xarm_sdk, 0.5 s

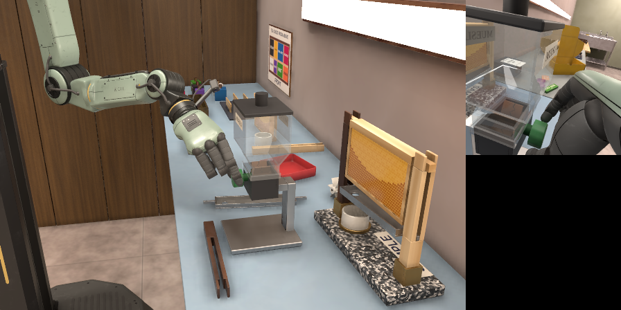R 451 -454 957, 45 -21 -87, -7 -98 21, 27, tips 20 24 148, 19 89 150, 8 52 89, -13 48 79. Camera 219 -1284 1348, 25 89 -37, 96 -27 -1
arm.set_servo_cartesian([451.3, -453.6, 956.6, 166.7, -27.1, 2.2])
arm.set_gripper_position(201)
arm.move_thumb(19.7, 24.2, 148.5)
arm.move_index(19.4, 88.7, 149.8)
arm.move_middle(7.9, 52.3, 89.5)
arm.move_ring(-13.2, 48.2, 79.4)

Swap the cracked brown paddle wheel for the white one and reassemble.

arm.set_servo_cartesian([454.8, -454.9, 954.2, 166.6, -27.2, 2.2])
arm.set_gripper_position(17)
arm.move_thumb(20.6, 42.7, 145.4)
arm.move_index(21.7, 69.7, 146.8)
arm.move_middle(7.9, 52.3, 86.0)
arm.move_ring(-13.2, 48.7, 76.4)
